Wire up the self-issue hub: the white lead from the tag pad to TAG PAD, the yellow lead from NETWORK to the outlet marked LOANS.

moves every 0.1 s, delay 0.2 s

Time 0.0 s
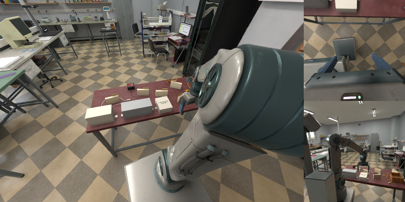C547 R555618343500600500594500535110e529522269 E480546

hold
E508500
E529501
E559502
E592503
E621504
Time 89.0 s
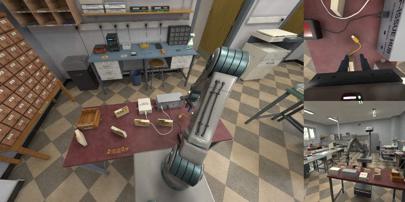C549 R574672375500600501474499596034e559544324 E491549

hold
R498503500500496501500
R495506501499489502500
R492510503498480503500
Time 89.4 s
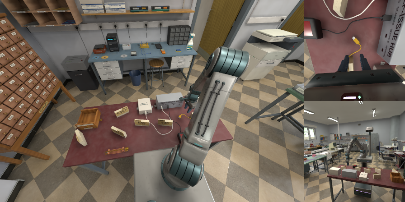C549 R573673374500600501470500595034e559544324 E491549

R488514505498472503500e510512510
R486519504498468504500e510516513
R487524503498468504500
R490533501498477502500
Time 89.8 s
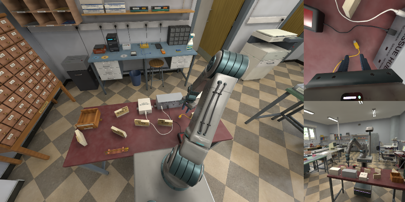C549 R569678376497600497441500581034e563548327 E491549

R493540499499487501500
R495537498
R498529498
R499520498500500500500
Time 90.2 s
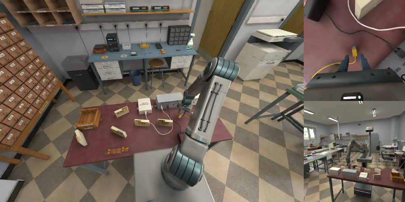C549 R566693376495600493420500560034e567557334 E491549

R499514499500500500466
R500507500
R500502499
hold
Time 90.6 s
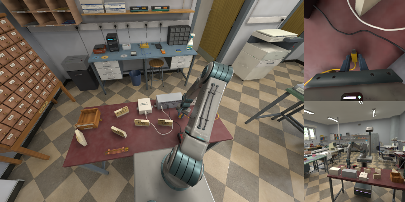C549 R565700376495600493420500560017e568564339 E491549

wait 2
R500494499
R500487500500501500500
R500478503500508500500
R501474505501517499500
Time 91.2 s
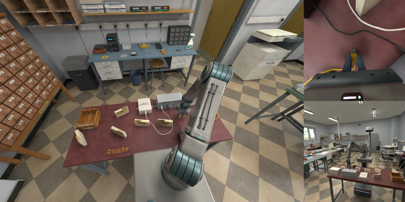C549 R565700375495600493420500560016e568564339 E491549

R502480508501526499500
R502490509501532499500
R501496510500535498500
R501498510500535498500
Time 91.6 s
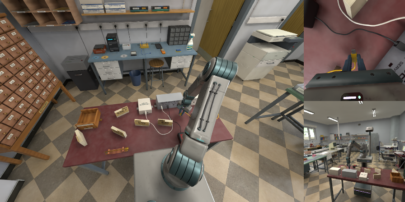C549 R565691377494600496436500576016e565557335 E491549

R501499510500535498500
R503499510500535498500e481500508
R503499510500535498500
R502499510500535498500
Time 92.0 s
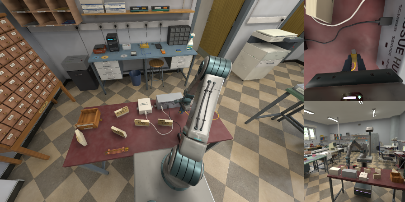C549 R566689381495600499482500598016e560557337 E492549

R502499509500535498500
R502499508499535498500
R502498509499536498500
R502498509499536498500
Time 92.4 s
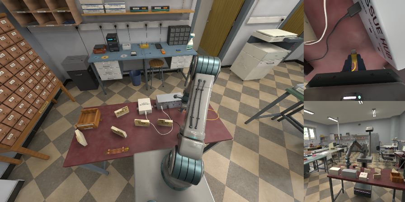C549 R567689386497600501533500594016e552557340 E491549

R502499509499535498500
R502499509499535498500
R502499508498535499500
R501498508498533499500
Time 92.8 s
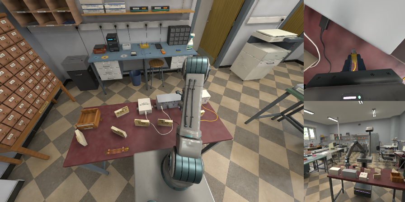C549 R567689389500600500576500565016e544559344 E491549

R501499506499526499500
R501500504500518499500e489506505
R501500502500510500500
hold
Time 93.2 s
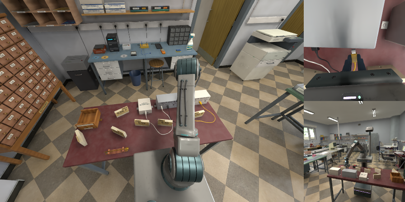C549 R568688393501600498597499524016e537563346 E491549

R500500500
hold
hold
R499501503
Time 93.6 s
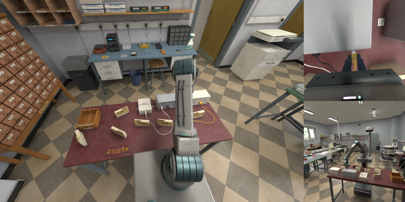C549 R568688393501600498599499516016e536564347 E491549

R499503506
R499505507
R499504507
R499502505
hold
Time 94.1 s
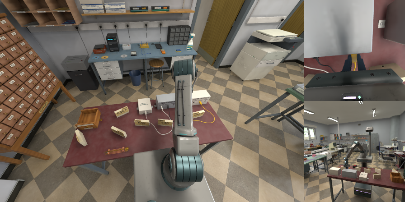C549 R568689395501600497599499516016e536565348 E491549

hold
hold
R501500502499501501500
R501500504
R500500505
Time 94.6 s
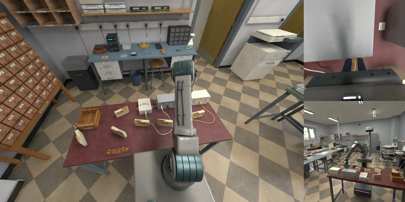C549 R567690396501600498599499516016e536566349 E491549

R499500505
R499500508
R499500510501500500500
R499501511
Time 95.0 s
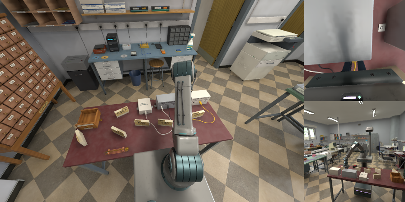C549 R567690398500600496599501515016e536568350 E491549

R499501511502500500500
R499501508
hold
hold
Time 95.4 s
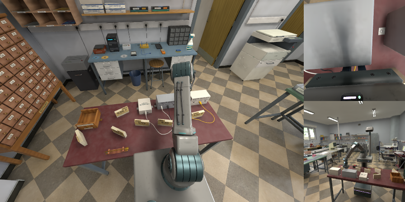C549 R567690401500600496599501515016e536570351 E491549

R499501509
R499501510503501500500
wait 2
R500501508
R500501506502501500500
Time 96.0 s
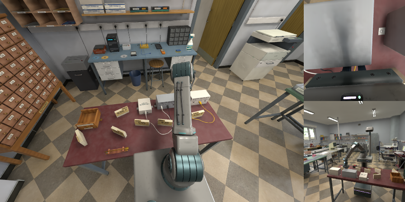C549 R567690401500600496599501515016e536570352 E491549

R500501504501501499500
R500501502501501499514
R500501502501500500500
hold
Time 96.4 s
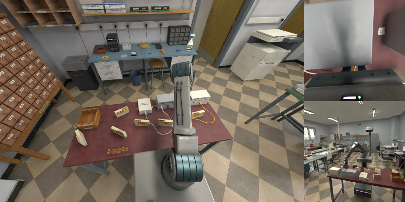C549 R567690401501600496599500515017e535569351 E491549

hold
R500499500
R500495500
R500488499
